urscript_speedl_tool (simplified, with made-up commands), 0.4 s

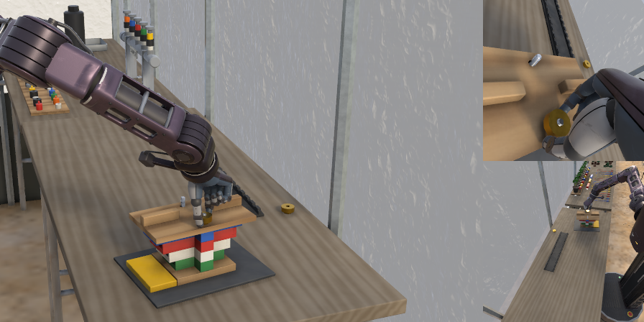R -55 551 1186, 1 100 0, 32 0 95, 18, tips 13 18 104, 12 61 105, 5 37 62, -8 33 55, -18 33 50. Base. Camera 676, 1 35 94, 100 -2 0

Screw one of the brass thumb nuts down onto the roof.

speedl(in_tool([0.000, 0.002, 0.002, -0.01, 0.01, 0.24]), a=5)
rq_move(255)
set_thumb([0.006, 0.062, -0.024])
set_index([0.010, -0.061, -0.025])
set_middle([0.000, -0.001, -0.008])
set_ring([0.001, -0.001, -0.004])
set_little([0.002, 0.000, -0.004])
set_base([0.000, 0.000, 0.000])
